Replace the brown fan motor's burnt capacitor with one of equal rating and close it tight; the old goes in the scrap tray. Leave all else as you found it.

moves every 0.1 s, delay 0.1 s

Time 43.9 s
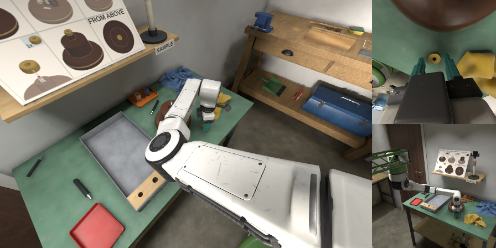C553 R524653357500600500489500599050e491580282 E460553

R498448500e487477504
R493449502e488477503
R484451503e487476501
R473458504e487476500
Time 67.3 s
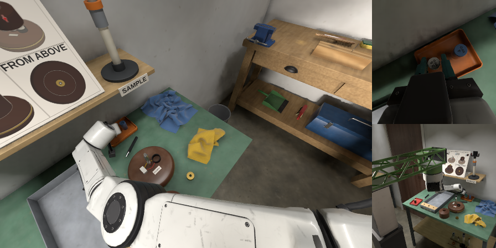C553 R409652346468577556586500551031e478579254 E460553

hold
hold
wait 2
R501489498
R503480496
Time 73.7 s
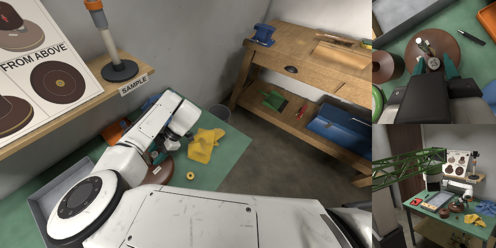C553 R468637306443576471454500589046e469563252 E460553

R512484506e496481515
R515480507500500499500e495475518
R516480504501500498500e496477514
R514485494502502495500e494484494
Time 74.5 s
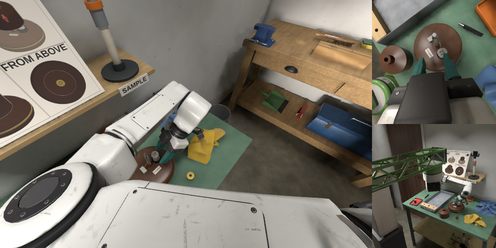C553 R476628303448582477459500591046e465552247 E460553

R509500463506508485500e502491436
R510500464505508485500e506491436
R510500463504508485500e511491437
R510500463504508485500e515488440
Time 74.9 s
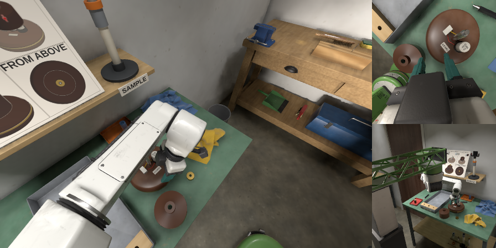C553 R481628286467594491472500596049e465548220 E460553

R510500463503507484500e521495437
R510501464503507484500e529506438
R510502466503507485500
R507506474502506489500
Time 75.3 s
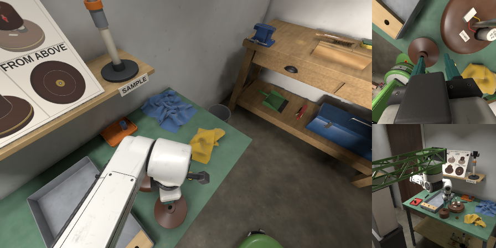C553 R485628271488599498482500598049e474547194 E460553

R504509483501504493500
R502507492500502496500
hold
hold
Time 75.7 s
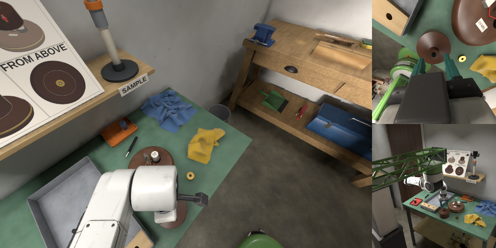C553 R487631263500600500489500599049e480547184 E460553

R500500500
hold
R500504500
R500511500
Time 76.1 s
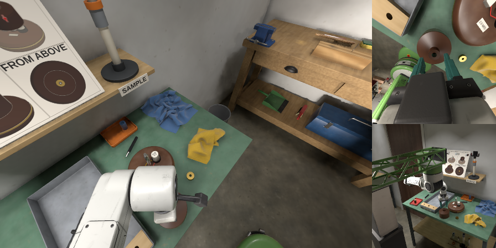C553 R487631263500600500489500599049e480547184 E460553

R500517501
R500520501
R499518500
R500515500
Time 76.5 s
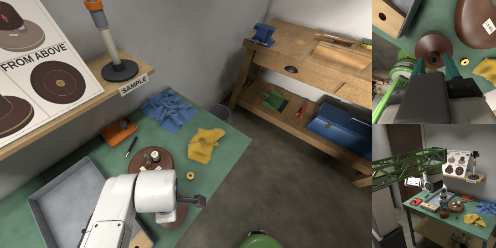C553 R487638263500600500489500599049e481551185 E460553

R500510500
hold
hold
R500500500500500500466
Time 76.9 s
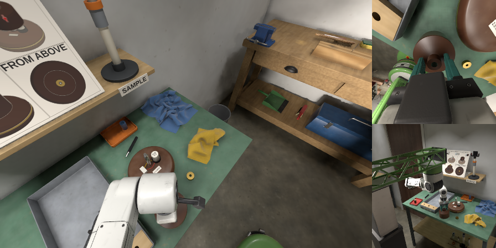C553 R487642263500600500489500599049e481554185 E460553

hold
hold
hold
hold
hold
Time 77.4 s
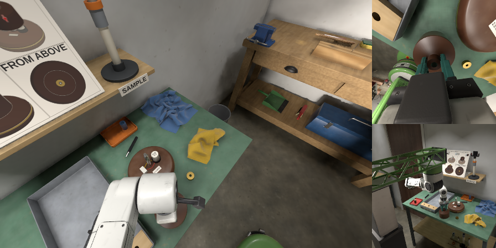C553 R487642263500600500489500599033e481554185 E460553

hold
hold
R500487500e497490500
R500474500e496482498
R500459500e496474496
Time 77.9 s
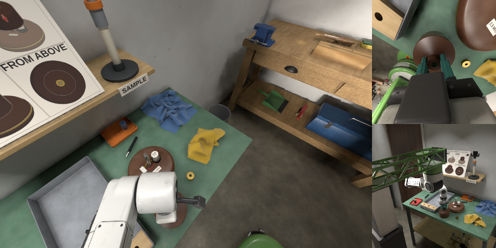C553 R487638263500600500489500599033e481553185 E460553

R500450500e497470495
R500445501e498469495
R498446504e500482496
R493448511e498497502
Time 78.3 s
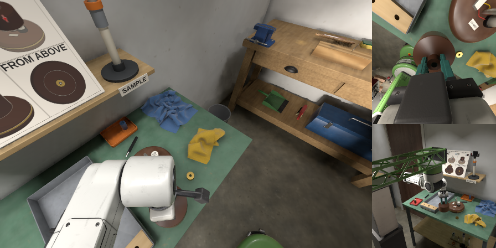C553 R487621263500600500489500599033e480541183 E460553

R488453520e492507512
R481464531e483510528
R476476540e478511540
R473488546e476505546
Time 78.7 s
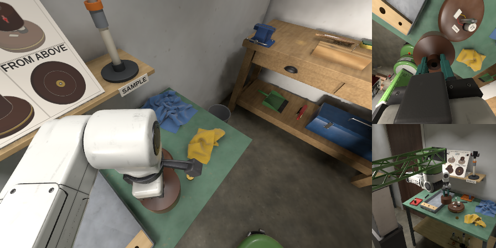C553 R480600273500600500489500599033e476541188 E460553

R472495548e478499547
R471499547e482499544
R473499543e486499542
R479500534e490497533
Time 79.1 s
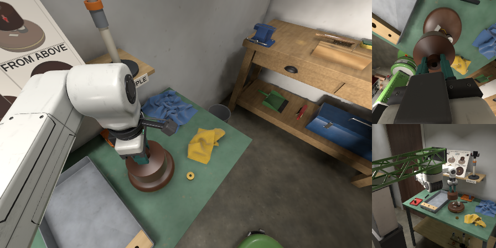C553 R469598292501600500489501599033e468543208 E460553

R486500524
R492500512
hold
hold
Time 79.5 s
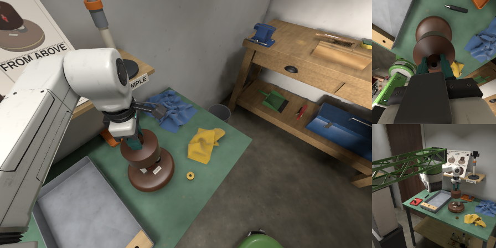C553 R464598301500600500489500599033e465541218 E460553

hold
R500510500
R500521500
R500529500
R501532500
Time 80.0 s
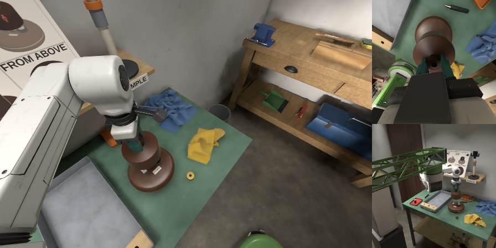C553 R464601301500600500489500599033e465544218 E460553

R501530500
R501524500e502510500
R500519499
R500516500
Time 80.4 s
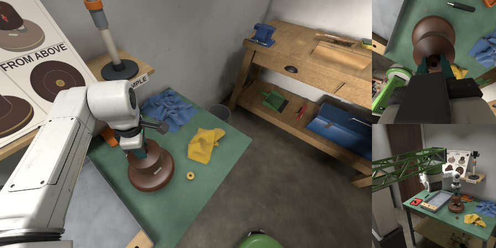C553 R464615301500600500489500599033e466551218 E460553

R500515500
R500515500500500501500
R500515500
R500513500
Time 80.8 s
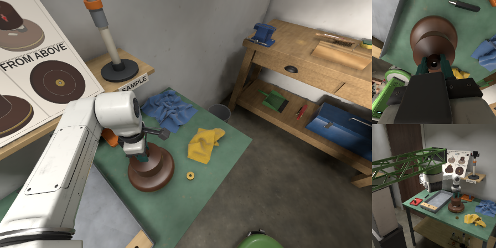C553 R464621301500600500489500599033e467554219 E460553

R500510500
R500508500
hold
hold
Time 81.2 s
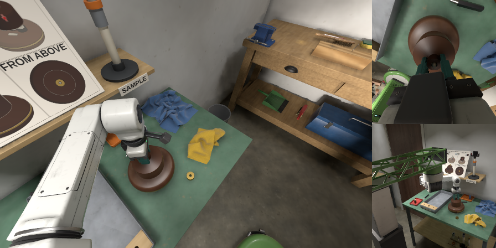C553 R464626301500600500489500599033e468557219 E460553

hold
R500500500500500500517
hold
hold
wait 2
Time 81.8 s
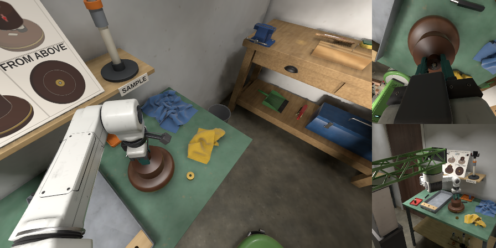C553 R464627301500600500489500599039e468557219 E460553

hold
R501494500
R500484499
R501476499500499500500e496484498
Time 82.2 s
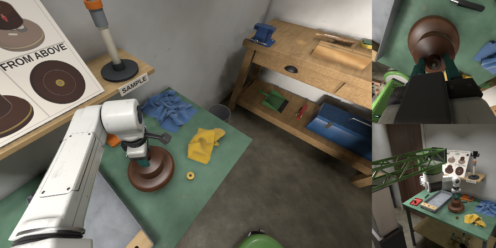C553 R464627301500600500489500599050e468557219 E460553

R504473499
R511478498500499500500
R521489496
R532498494500499500500
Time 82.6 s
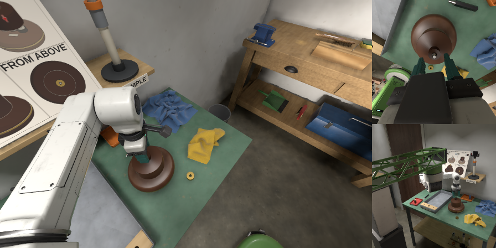C553 R466616300500600500488500599050e467552218 E460553

R543502493500498500500
R549505492500498500500e503509498
R550507491500498500500e503510500
R548512491500498499500e504514502
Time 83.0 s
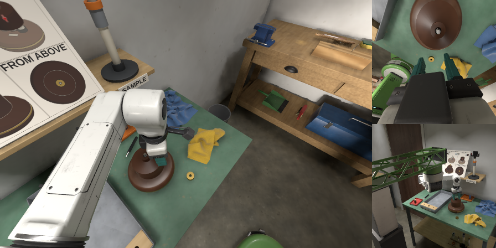C553 R482617297499600500485500599050e468555216 E460553

R544521492500498499500
R536532493500498499500
R525541495500498500500
R515545497499498500500e510524502
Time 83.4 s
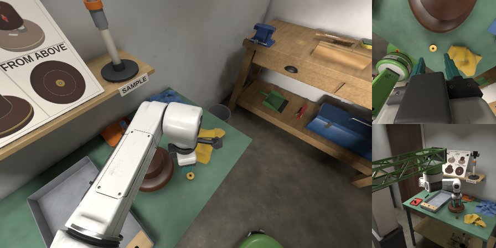C553 R499623294500600500483499598050e470563217 E460553

R507546499499498500500e510522502
R502539500e508517500
R501529500e507513499
R500517500e504507498
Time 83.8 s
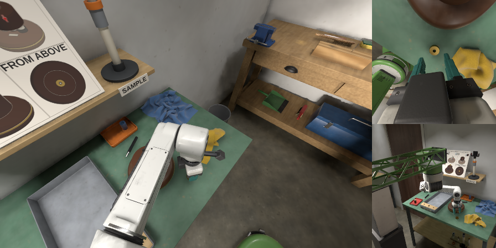C553 R505644293500600499480500598050e475572218 E460553

Re502504498
hold
R500500500
R500500500500499500500
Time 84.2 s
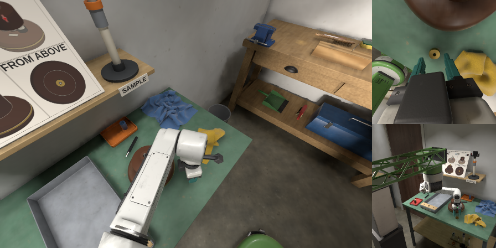C553 R505649293500600500480500598050e476574217 E460553

hold
hold
R500507500
R500515500
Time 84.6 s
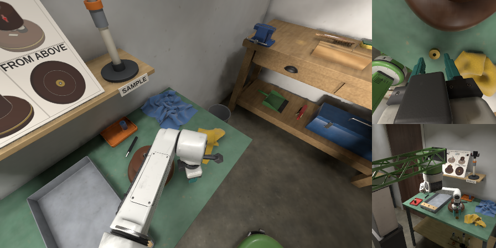C553 R504649293500600500479500598050e476575217 E460553

R500519501
R500518501e503506502
R500515500e502504502
R500512500e502503500
